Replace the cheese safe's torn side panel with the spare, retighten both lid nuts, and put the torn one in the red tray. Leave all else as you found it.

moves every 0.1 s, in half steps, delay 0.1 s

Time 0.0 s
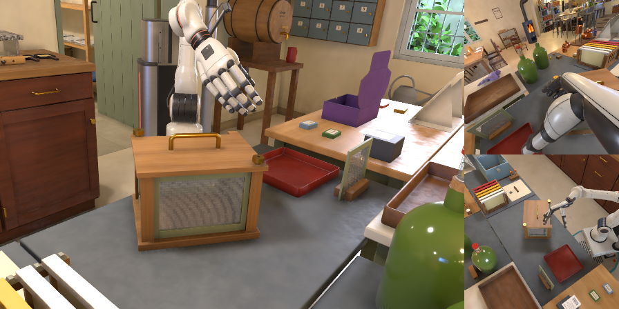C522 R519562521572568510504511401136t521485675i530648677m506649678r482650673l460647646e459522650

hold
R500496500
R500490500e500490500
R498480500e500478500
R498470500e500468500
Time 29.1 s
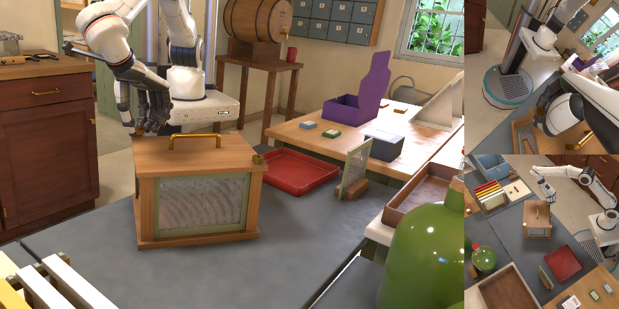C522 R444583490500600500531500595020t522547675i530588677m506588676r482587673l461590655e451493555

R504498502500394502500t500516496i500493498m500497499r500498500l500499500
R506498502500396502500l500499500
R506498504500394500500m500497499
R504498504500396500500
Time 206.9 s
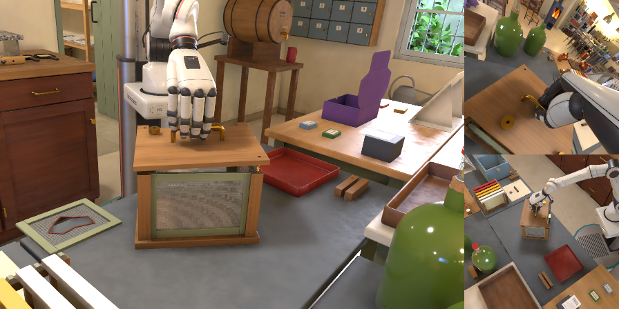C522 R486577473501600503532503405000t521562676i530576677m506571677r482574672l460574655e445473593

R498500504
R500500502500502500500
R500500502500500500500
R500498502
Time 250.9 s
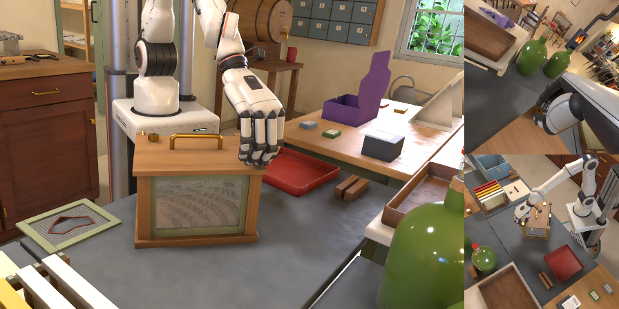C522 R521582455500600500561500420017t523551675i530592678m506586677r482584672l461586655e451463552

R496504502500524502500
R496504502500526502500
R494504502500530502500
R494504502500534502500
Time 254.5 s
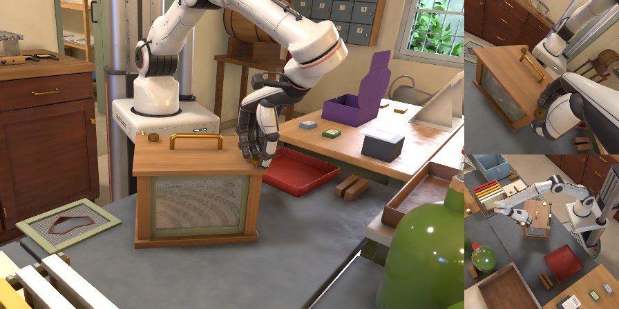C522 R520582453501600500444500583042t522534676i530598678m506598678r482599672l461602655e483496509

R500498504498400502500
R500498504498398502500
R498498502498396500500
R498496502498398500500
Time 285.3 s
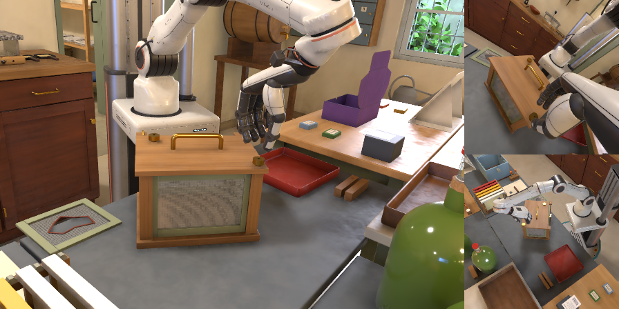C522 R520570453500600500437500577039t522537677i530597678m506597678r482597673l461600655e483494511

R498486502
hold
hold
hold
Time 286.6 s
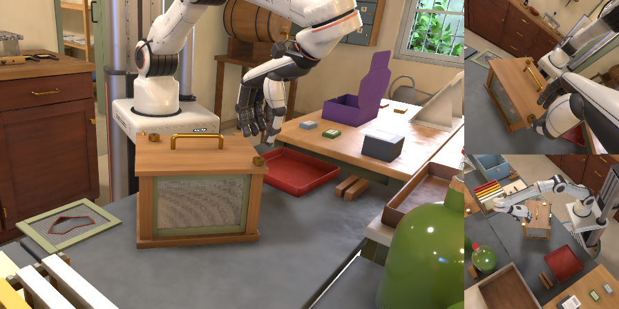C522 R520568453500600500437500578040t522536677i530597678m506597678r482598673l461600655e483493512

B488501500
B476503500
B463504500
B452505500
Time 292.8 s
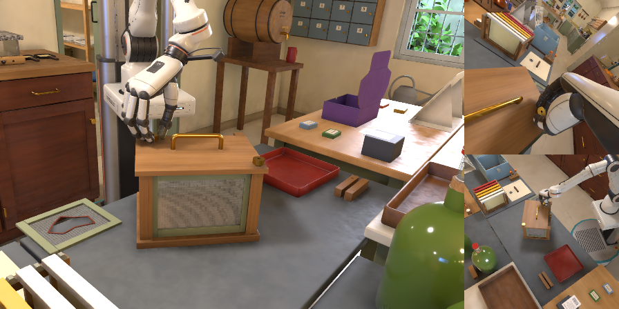C522 R458583481500600500433500426019t522549676i530588677m506590678r482585673l461588655e435471589

hold
R498488502500498500500
R498478502500494500500
R498468502500480500500
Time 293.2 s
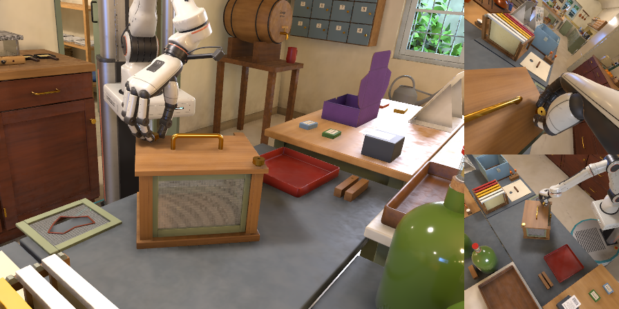C522 R458582481500600500433500425019t522548676i530587677m506590678r482585673l461588655e434471589

R498464502500464500500
R498464500498446498500t500510497m500495498
R498472500498436498500t500511497i499494499m500494498
R498478502500436498500t500513496i499493498
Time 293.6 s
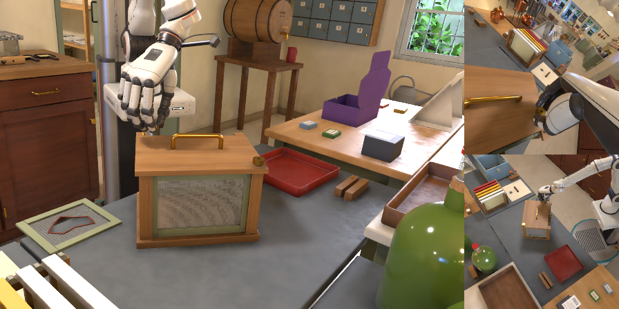C522 R458575481500600500460500408018t522549676i530587677m506590678r482585673l461588655e429467596

R498486504500442498500t501514496
R496488504498450498500i499492498m500493498r500499500
R494492504498458496500
R494494504498462496500
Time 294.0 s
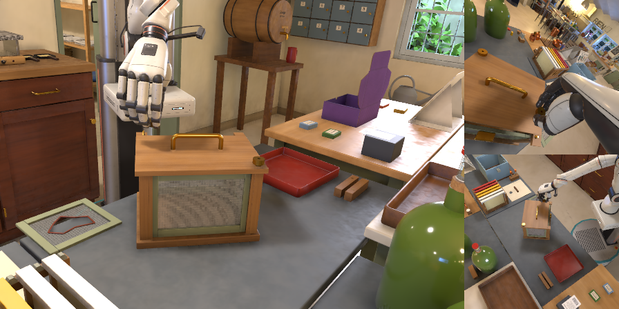C522 R458573481499600500501500400018t522549676i530587677m505589678r482584673l461588655e424465602

R494498506500466498500
R494498506500468498500
R494496506500466498500
R494496506500466496500
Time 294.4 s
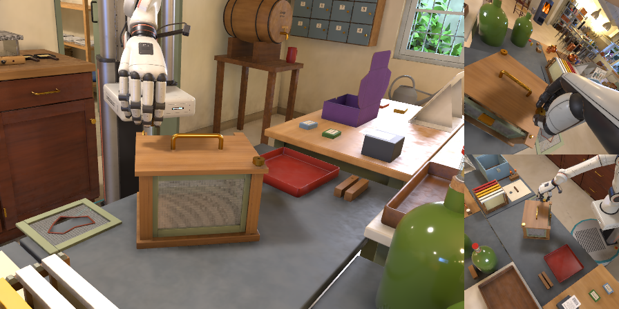C522 R456573482499600500527501404018t522549676i529587678m505589678r482584673l461588655e422464603

R494496506500464496500
R494498506500462498500
R494498508500460498500t499514496m501493497
R494498508498456496500
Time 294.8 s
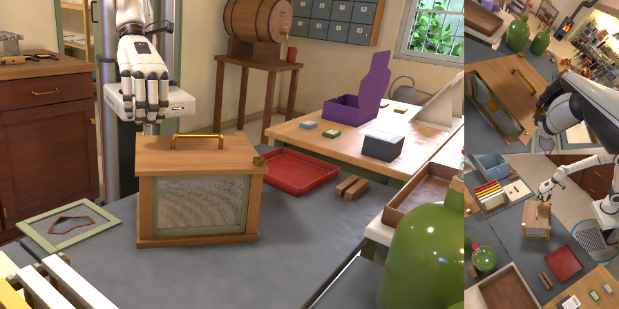C522 R455573483499600500553501415018t522549676i529587678m505589678r482584673l461588655e420465601

R492496507500450496500
R490496507500442498500
R489498509500434498500
R489498513502426496500
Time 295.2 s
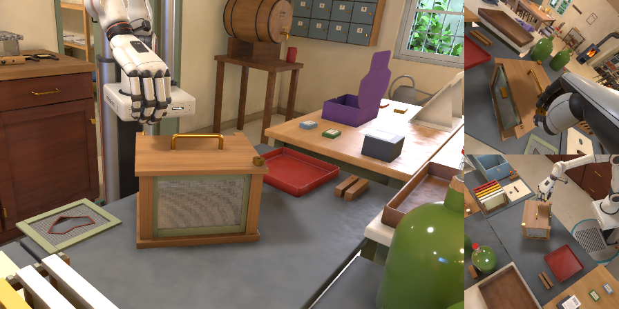C522 R453572485499600499583500444018t521549676i529587678m505589678r482584673l461588655e418466595

R487498513502420498500
R485500513502416498500
R487500513504414498500
R489502513504418500500
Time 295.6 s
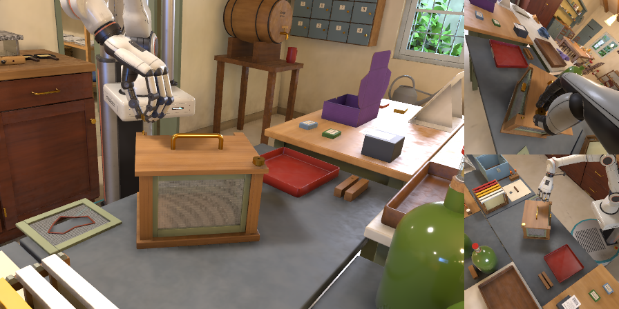C522 R450572488500600498600500502018t521549676i529587678m505589678r482584673l461588655e416472582

R491504511504430500500
R495506510504446500500
R498506506504468500500
R500504504504484502500
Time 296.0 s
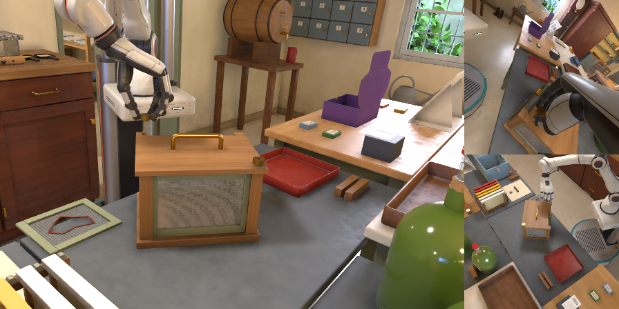C522 R448573489501600498588500548018t521549676i529587678m505589678r482584673l461588655e417481570

hold
hold
hold
hold
hold
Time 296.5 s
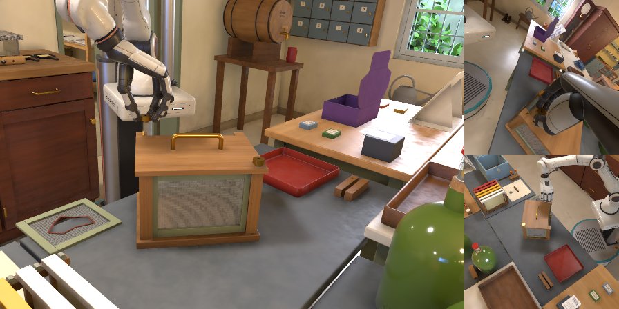C522 R448573489500600500586500551018t521549676i529587678m505589678r482584673l461588655e418483567

R502498502
hold
hold
R500498504
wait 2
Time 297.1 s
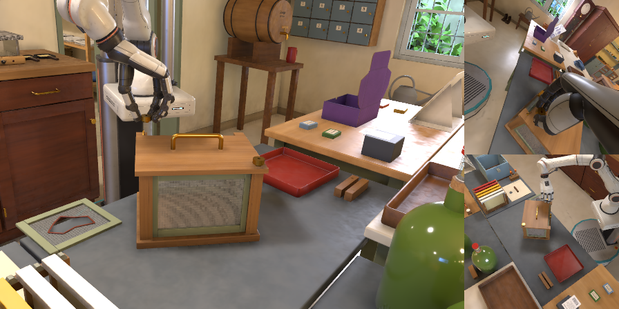C522 R449574490500600500586500551018t521549676i529587678m505589678r482584673l461588655e418483567

R496506506
R491516511
R489522517
R489526519
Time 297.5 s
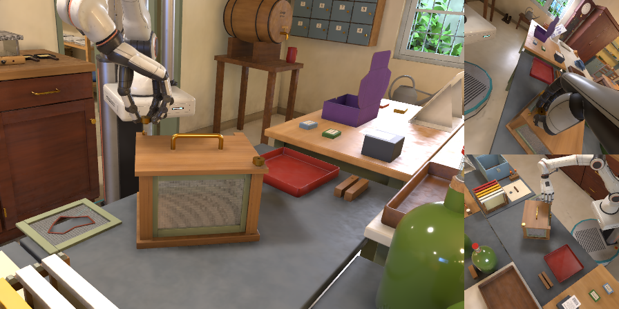C522 R448576491500600500586500551018t521549676i529587678m505589678r482584673l461588655e418482567

R491522513
R496514506t500511497i500494498
R498508504t500512497i500493498m501492497
R498506504t500508498i500495498m501494497
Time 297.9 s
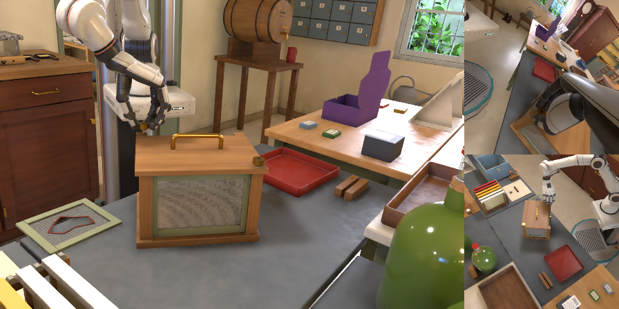C522 R446580493500600500586500551018t521549676i530587678m505589678r482584673l461588655e417482568

R498502502
R500500500i500496499
R500500500
R502500500
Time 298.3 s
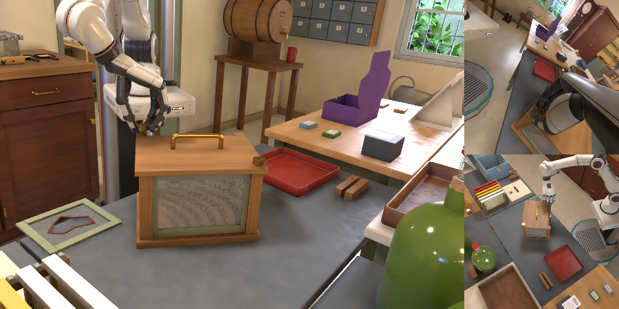C522 R446582493500600500586500551019t521548676i530586677m506589677r482584673l461588655e417482568

R502500502
R502500504
R500502504
R498504502
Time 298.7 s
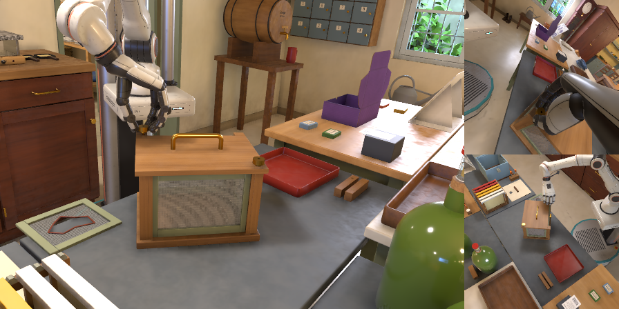C522 R446582493500600500586500551019t521548676i530586677m506589677r482584673l461588655e417482568

hold
hold
R500500502500542500500
R502502502500584500500
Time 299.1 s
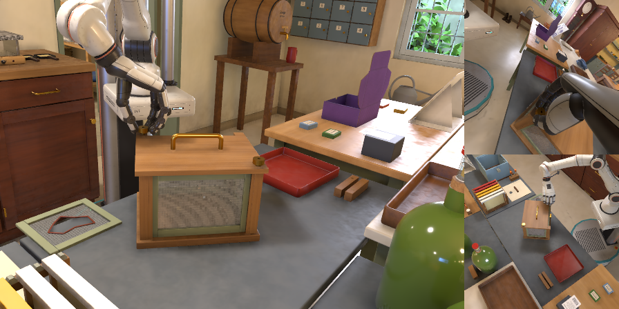C522 R446583493500600500586500551019t521548676i530586678m506589677r482584673l461588655e417482567

R500502502500600500500t500511497i499495498m500494498
R500500502498600500500t500513496i499494498
R500500502498598500500t500514496i499493498m500493498
R498500502498596500500
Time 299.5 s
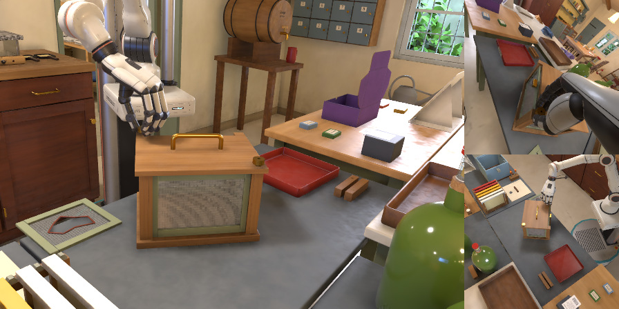C522 R447583494500600502599501485018t522548676i530587677m506589677r482584673l461588655e415472583

R498500502496586502500
R498500502496574504500i499492497
R498500502498562502500
R496502502498554502500
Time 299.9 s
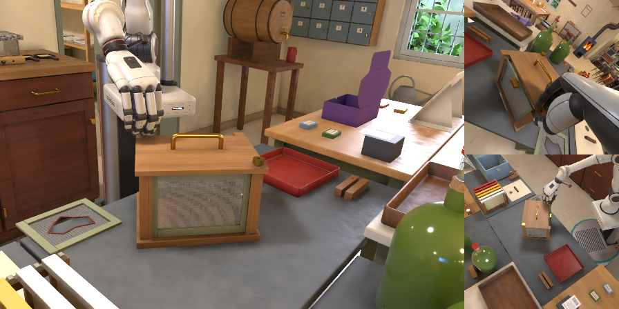C522 R448583494501600501569501428018t522549676i530587678m506589678r482584673l461588655e417465600

R496502502498544504500
R494500502500536504500
R494500502500532502500
R496500502500526502500
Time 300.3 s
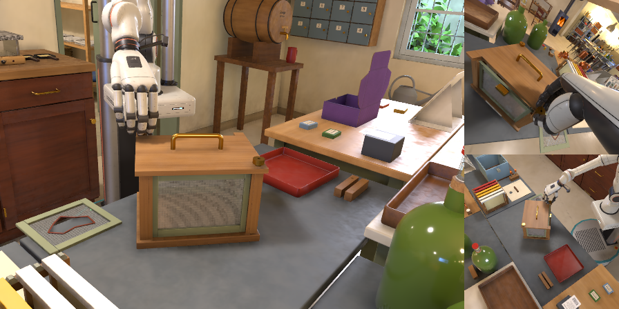C522 R448583494501600501540500408018t523550676i530588677m506589678r482584673l461588655e418463607

R496500502498516502500
hold
hold
R494500502502500502500
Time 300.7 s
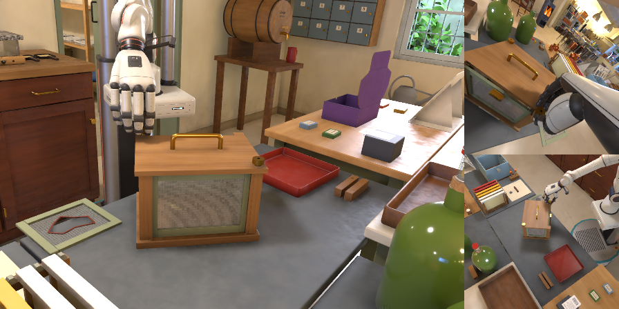C522 R448583493501600499527499404018t523550676i530588677m506589678r482584673l461588655e419463609

hold
hold
R494502502500510502500
R492502500500518502500t498512496i499491497
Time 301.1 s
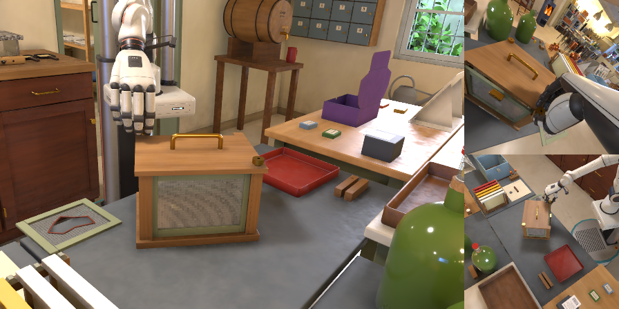C522 R448583493501600500527500404018t523550676i530588677m506589678r482584673l461588655e419463608

R492502500500522502500
R492502500500524502500
R494502500502524502500
R496502502502526502500
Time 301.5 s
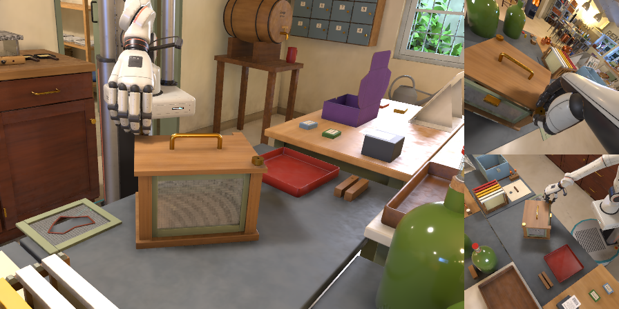C522 R448583493501600500512499401018t523549676i530587677m506588677r482584673l461588655e420463609

R496502502500532502500
R494502502500538502500
R494502502502550502500
R494502502502560502500
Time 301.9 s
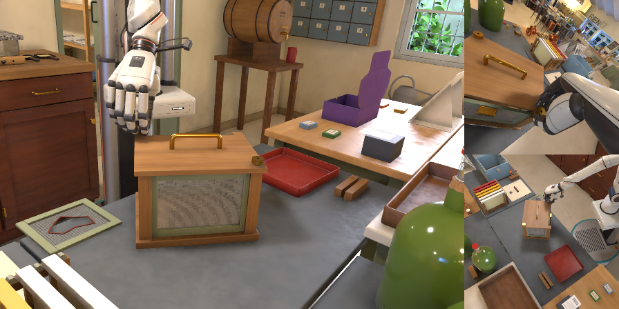C522 R448583493501600500488500401018t522549676i530587677m506588677r482584673l461588655e421463609

R494502502502570504500
R496502502502582504500
R496502502502594504500
R496502502502598504500
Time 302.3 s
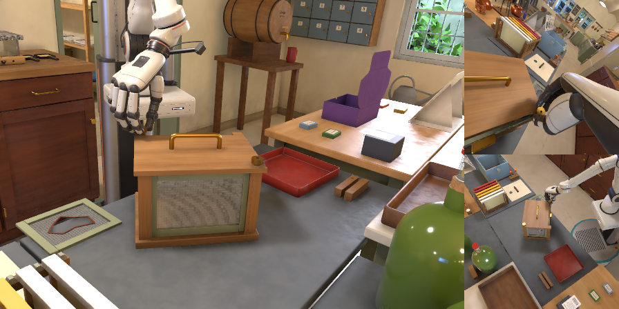C522 R448583492501600499440500420018t522549676i530587677m506588677r482584673l461588655e427465601

R498502504504600502500
R498502504504598502500t497513496i499492498
R498502504504576502500
R500502504504536500500
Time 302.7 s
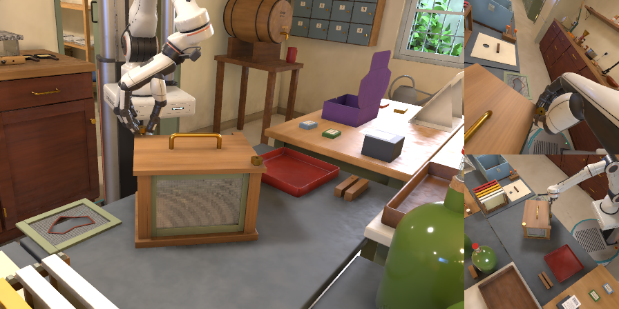C522 R448582491501600499402500482018t522548676i530587677m506588677r482584673l461588655e436473585

hold
R500502506502500500500
hold
R500500506502524500500
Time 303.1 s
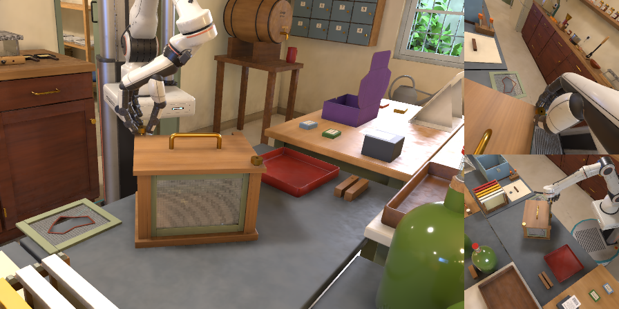C522 R447583491500600499400500498018t521549676i530587677m506589678r482584673l461588655e438476581

R496498506502568500500
R496498502502598500500
R496500500502606500500t500514496m501492497
R498498500502606500500
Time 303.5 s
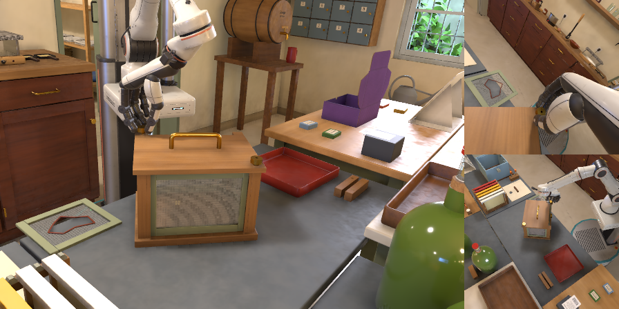C522 R447582491500600499409500541018t520548676i530586677m506589678r482584673l461588655e440484571

R498498500502608498500
R498498500500606498500
R498498502500604498500t501512497m500490496
R498498502500602498500t501506498i499495499m500495498
